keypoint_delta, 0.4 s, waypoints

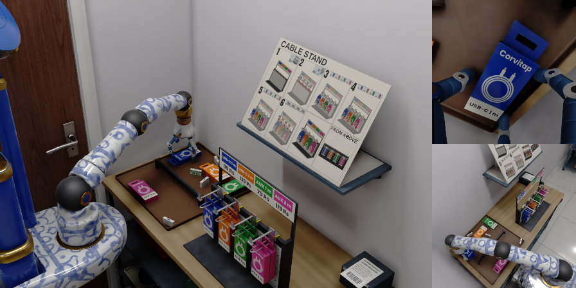R -126 1263 1907, 1 100 0, -66 0 75, 92, tips 0 -54 147, 47 27 146, -46 27 146. Base. Camera 1290, 0 54 84, 100 0 0

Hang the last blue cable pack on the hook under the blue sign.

R500503501494500504506500495t500507500i496498500m504497500
